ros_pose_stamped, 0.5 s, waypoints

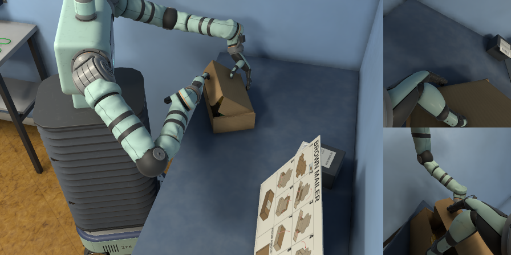R 398 -36 124, 29 49 -83, 42 71 56, 81, tips 12 -11 103, 18 88 105, 6 90 105. L 548 14 102, -40 -80 -45, -72 -3 69, 81, tips 14 5 103, 17 -88 105, 4 -89 105. Base. Camera 276 -1290 1173, 4 71 -70, 99 -10 -4
right_pose: {position: {x: 0.3975, y: -0.0355, z: 0.1240}, orientation: {x: 0.254, y: 0.921, z: 0.285, w: 0.077}}
right_gripper: {position: 0.0806}
right_thumb: {thumb_x: 0.0125, thumb_y: -0.0109, thumb_z: 0.1031}
right_index: {index_x: 0.0181, index_y: 0.0882, index_z: 0.1046}
right_middle: {middle_x: 0.0057, middle_y: 0.0898, middle_z: 0.1054}
left_pose: {position: {x: 0.5482, y: 0.0139, z: 0.1021}, orientation: {x: 0.715, y: -0.461, z: 0.057, w: 0.523}}
left_gripper: {position: 0.0806}
left_thumb: {thumb_x: 0.0140, thumb_y: 0.0051, thumb_z: 0.1033}
left_index: {index_x: 0.0174, index_y: -0.0878, index_z: 0.1047}
left_middle: {middle_x: 0.0037, middle_y: -0.0895, middle_z: 0.1052}
base: {forward: 0.0000, left: 0.0000, turn_left: 0.000}

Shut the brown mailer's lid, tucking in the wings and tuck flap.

right_pose: {position: {x: 0.4173, y: -0.0283, z: 0.0958}, orientation: {x: 0.301, y: 0.873, z: 0.362, w: 0.127}}
right_thumb: {thumb_x: 0.0125, thumb_y: -0.0110, thumb_z: 0.1031}
right_index: {index_x: 0.0180, index_y: 0.0884, index_z: 0.1048}
right_middle: {middle_x: 0.0023, middle_y: 0.0889, middle_z: 0.1053}
left_pose: {position: {x: 0.5410, y: 0.0135, z: 0.1004}, orientation: {x: 0.711, y: -0.473, z: 0.070, w: 0.515}}
left_thumb: {thumb_x: 0.0118, thumb_y: 0.0061, thumb_z: 0.1030}
left_index: {index_x: 0.0175, index_y: -0.0889, index_z: 0.1046}
